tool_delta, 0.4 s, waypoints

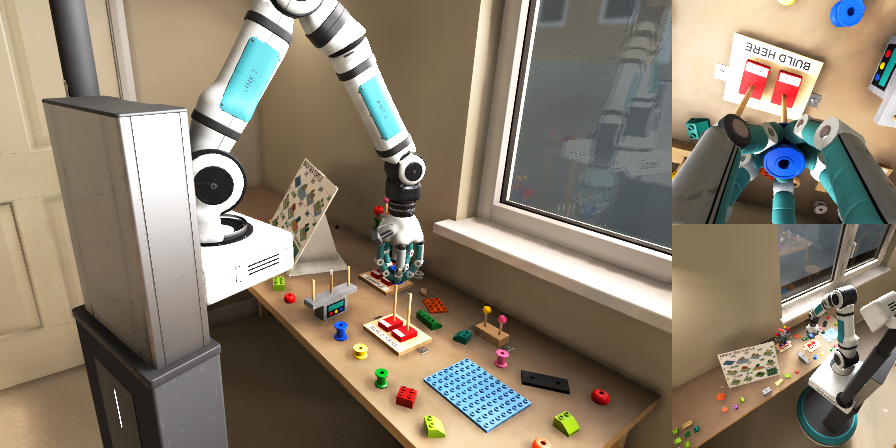R 147 468 927, -1 100 0, 4 0 100, 14, tips 0 -14 146, 13 -4 147, 9 13 146, -10 13 147, -14 -5 146. Base. Camera 619, 0 35 94, 100 -1 0

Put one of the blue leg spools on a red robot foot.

R500500512500500500486t500516491i476508484m487483486r515480484l522508485
